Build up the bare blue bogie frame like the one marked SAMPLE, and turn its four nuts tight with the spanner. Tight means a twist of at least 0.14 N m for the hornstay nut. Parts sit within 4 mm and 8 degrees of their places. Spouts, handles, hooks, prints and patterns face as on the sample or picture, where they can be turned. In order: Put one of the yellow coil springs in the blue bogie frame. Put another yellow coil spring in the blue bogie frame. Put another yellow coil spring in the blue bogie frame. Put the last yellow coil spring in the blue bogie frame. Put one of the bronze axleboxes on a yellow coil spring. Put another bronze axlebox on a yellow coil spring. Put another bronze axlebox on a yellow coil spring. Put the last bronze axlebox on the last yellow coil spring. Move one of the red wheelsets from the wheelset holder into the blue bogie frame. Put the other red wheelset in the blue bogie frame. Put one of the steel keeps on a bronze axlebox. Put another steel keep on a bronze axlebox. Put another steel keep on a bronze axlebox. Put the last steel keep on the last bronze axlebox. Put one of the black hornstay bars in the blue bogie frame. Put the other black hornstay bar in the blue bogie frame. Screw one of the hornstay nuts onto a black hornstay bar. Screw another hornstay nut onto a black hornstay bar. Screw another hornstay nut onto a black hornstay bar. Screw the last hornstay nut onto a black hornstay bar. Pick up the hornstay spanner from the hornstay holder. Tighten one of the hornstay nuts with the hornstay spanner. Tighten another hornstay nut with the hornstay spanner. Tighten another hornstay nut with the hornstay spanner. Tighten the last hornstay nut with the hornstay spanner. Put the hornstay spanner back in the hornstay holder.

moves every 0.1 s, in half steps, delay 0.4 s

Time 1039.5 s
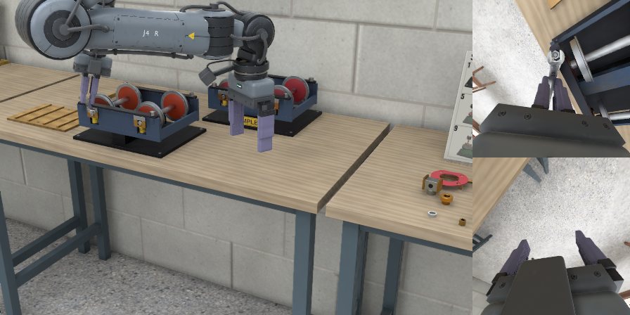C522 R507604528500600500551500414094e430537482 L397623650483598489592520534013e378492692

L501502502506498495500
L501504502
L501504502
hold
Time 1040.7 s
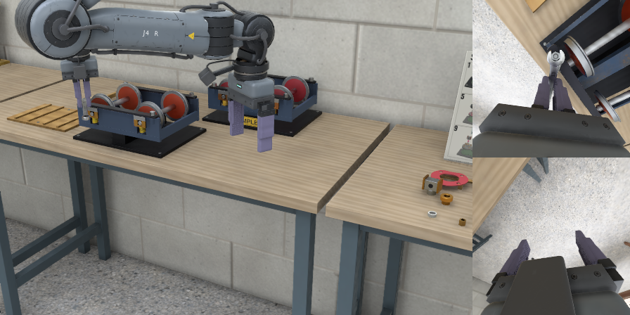C522 R507604528500600500551500414094e430537482 L394624650502600502598497518013e375491691

L483500502500538500500
L484500503500538500500
L485500505500538500500
L483500506500538500500
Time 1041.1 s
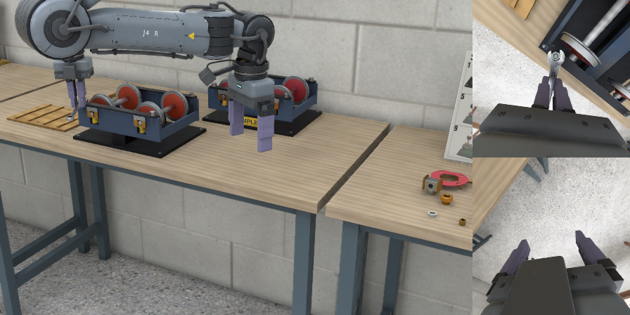C522 R507604528500600500551500414094e430537482 L390624649503600501599497490013e374490690

L484500508500540500500
L485500510500540500500
L485500510500540500500
L486500512502540499500
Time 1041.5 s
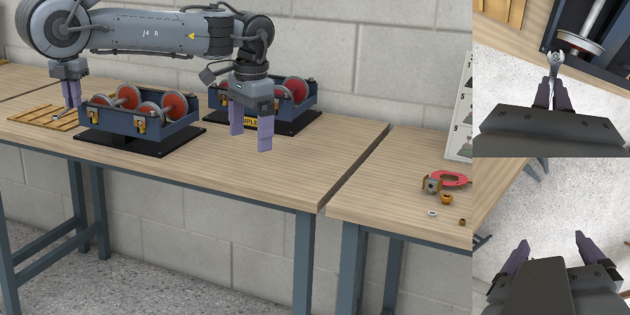C522 R507604528500600500551500414094e430537482 L387624650503600500593497463013e374489690

L487500513502540499500
L487500513501540502500
L487500515501538502500
L490500512501526502500
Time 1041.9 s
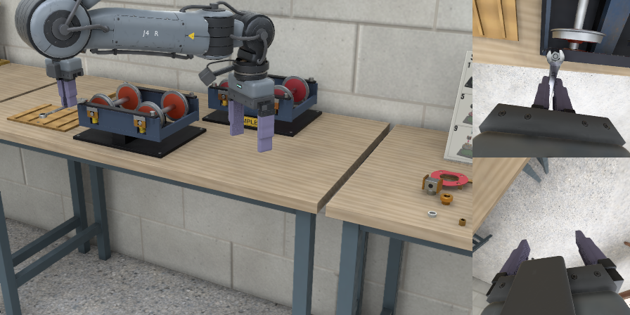C522 R507604528500600500551500414094e430537482 L384624651503600499579497439013e374488690

hold
hold
L501500502503496501500
L504498500503488501500
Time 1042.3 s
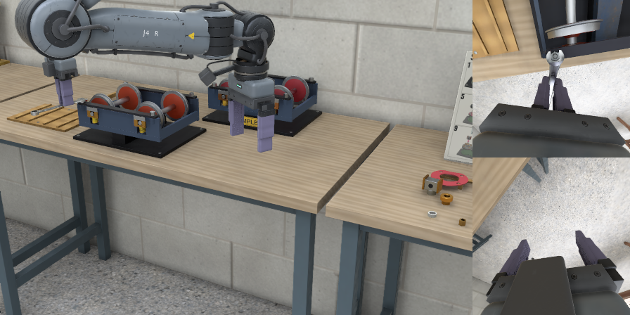C522 R507604528500600500551500414094e430537482 L381624653503600498564497423013e374487691

L504482498500490500500
L504464504
L510458524500506500500
L516462546500516500500
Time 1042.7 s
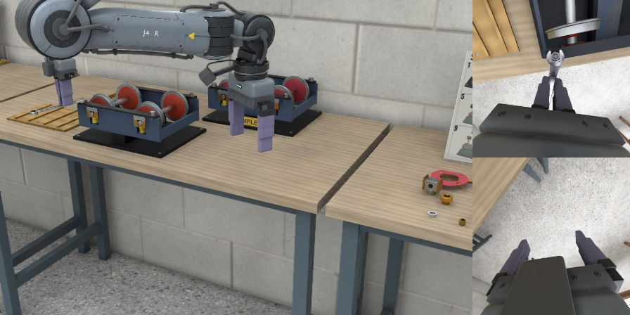C522 R507604528500600500551500414094e430537482 L382624653503600499567498425013e374487691

L525472573500524500500e497444499
L529482590501530502500
L532490596501530502500
L532494596499530503500
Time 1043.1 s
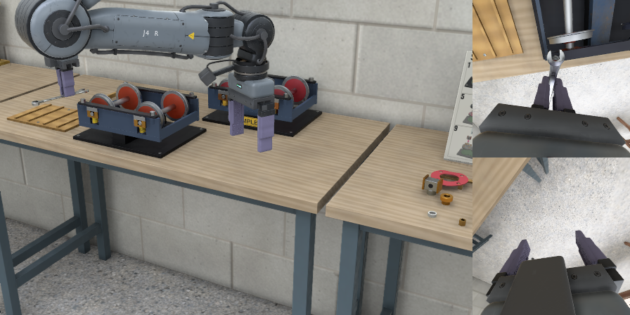C522 R507604528500600500551500414094e430537482 L384616658503600499563498423013e374477692

L531496599499530503500
L533498598501530502500
L533500598500530500500
L533506598500530500500
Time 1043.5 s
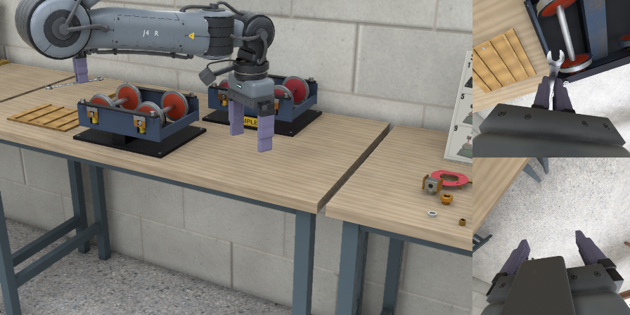C522 R507604528500600500551500414094e430537482 L391614679502600499544498410013e374470691

L533512598503530501500
L531522594503530501500
L531534590501530502500
L528546584501530502500
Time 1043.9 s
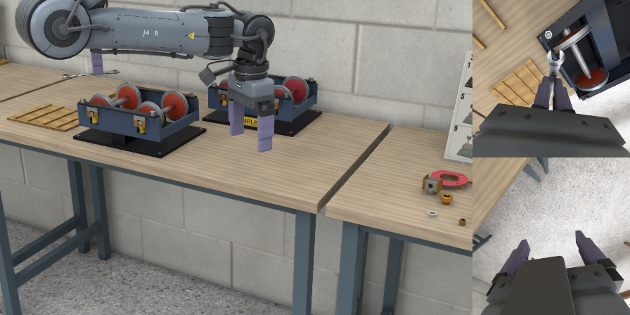C522 R507604528500600500551500414094e430537482 L398614700501600498522498402013e375472692

L526562574503530501500
L519578562503530501500
L515590544503532501500
L510594529503530501500
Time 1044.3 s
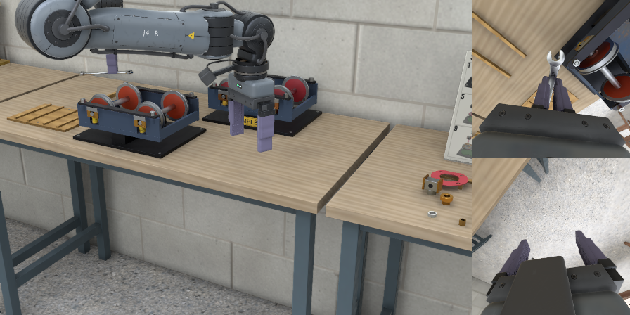C522 R507604528500600500551500414094e430537482 L405621720500600499499499400013e379486694

L503590516503524501500
L499578507503516501500
L499552503
L500528500500502500500
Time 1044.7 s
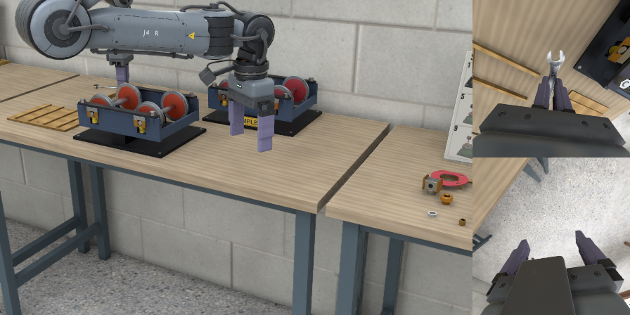C522 R507604528500600500551500414094e430537482 L409640731499600500476499403013e390508693

L499514503
L498508501
hold
hold
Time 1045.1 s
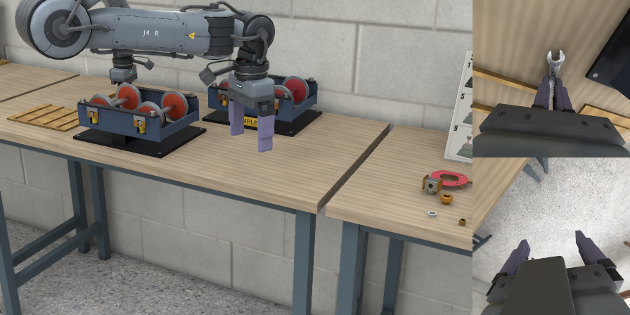C522 R507604528500600500551500414094e430537482 L409652731499600500469500405013e399520689

L500502500500500500510
L500502500500500500509
hold
hold
hold
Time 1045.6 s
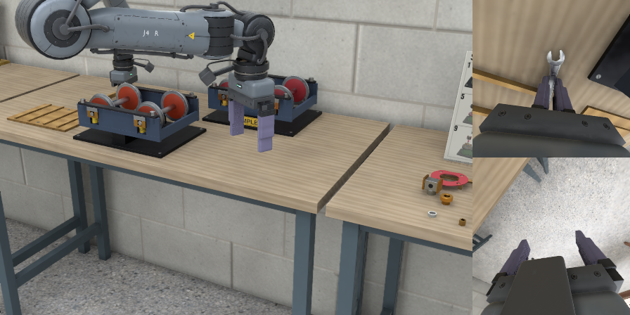C522 R507604528500600500551500414094e430537482 L409653732499600500469500405013e400521689

hold
L500498500
L500486500
L500472500
L498446501
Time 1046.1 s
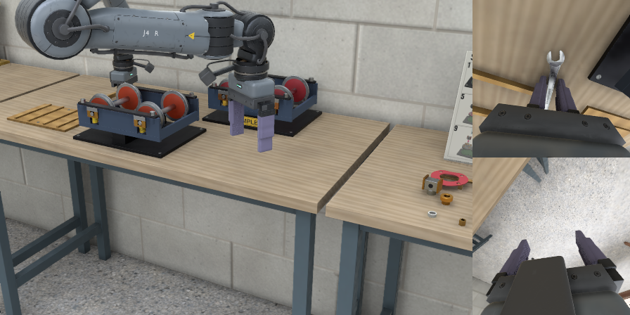C522 R507604528500600500551500414094e430537482 L409653731499600500469500405022e400522689

L500426500500500500538
L499414503
L502416499
L502428499
